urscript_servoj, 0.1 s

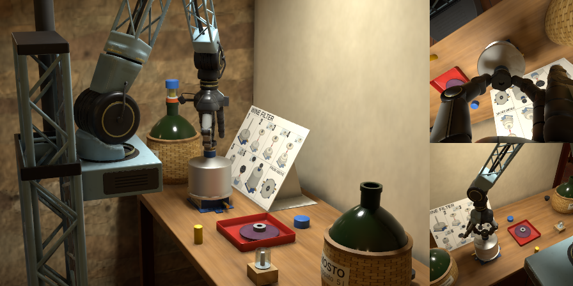R joints -16 22 26 127 -17 34 -8, 447 315 223, 0 1 -100, 46 89 1, 39, tips 0 -32 175, 30 106 172, 0 30 178, -30 99 175. Torso joints 491. Camera -205 -1573 774, 32 91 -27, 94 -34 0
servoj([-0.2772, 0.3867, 0.4603, 2.2188, -0.2900, 0.5871, -0.1457])
rq_move(190)
set_thumb([0.000, -0.032, 0.175])
set_index([0.030, 0.106, 0.172])
set_middle([0.000, 0.030, 0.178])
set_ring([-0.030, 0.099, 0.175])
set_torso([0.491])

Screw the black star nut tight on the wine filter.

servoj([-0.3551, 0.3761, 0.3688, 2.2192, -0.2355, 0.5736, 0.2381])
rq_move(214)
set_thumb([0.000, -0.009, 0.168])
set_index([0.030, 0.109, 0.169])
set_middle([0.000, -0.006, 0.163])
